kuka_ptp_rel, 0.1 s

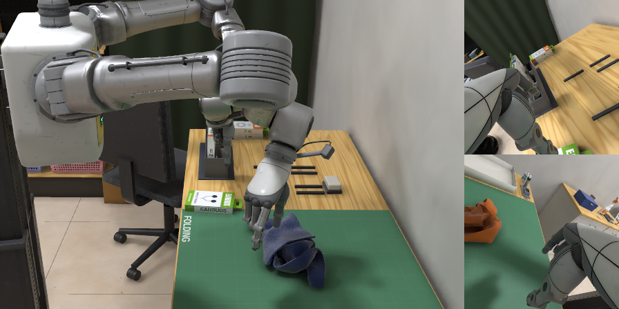R joints 96 69 -109 129 107 -92 -152, 446 -339 1013, -1 0 -100, -72 -70 1, 53, tips 11 4 134, 16 99 135, 7 47 80, -11 44 71. L joints 94 37 -107 113 -105 95 -2, 483 161 960, 14 2 -99, -20 -98 -4, 68, tips 9 6 133, 16 -108 135, 7 -47 80, -10 -43 71. Torso joints 794. Base. Camera 143 -1241 1636, 22 88 -43, 97 -23 2

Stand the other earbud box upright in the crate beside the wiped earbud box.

L: PTP_REL {A1 -1.94, A2 -3.28, A3 -0.26, A4 -3.18, A5 -1.62, A6 -0.60, A7 0.66}
L: GRIP(68.1)
